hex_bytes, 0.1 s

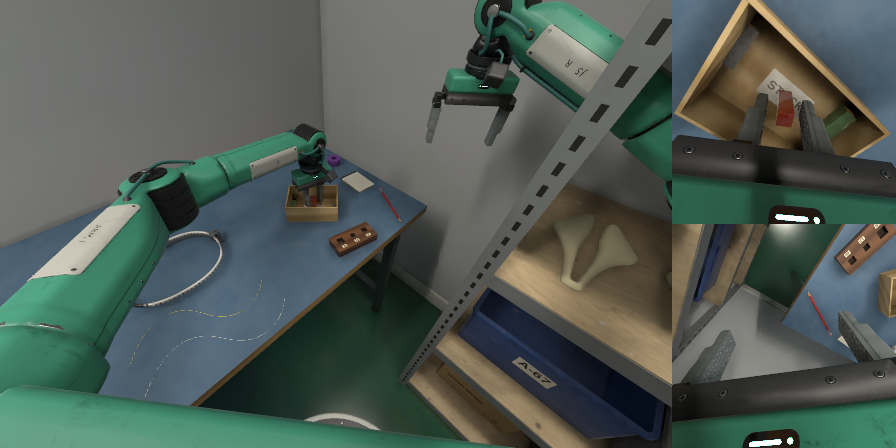R 256 269 502, 0 100 0, -99 0 10, 110. L -71 555 631, 0 100 0, -86 0 -51, 34. Camera 596, 0 73 69, 100 0 0

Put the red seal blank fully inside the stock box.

8058027FD8008008000008038037CA800800800B0C
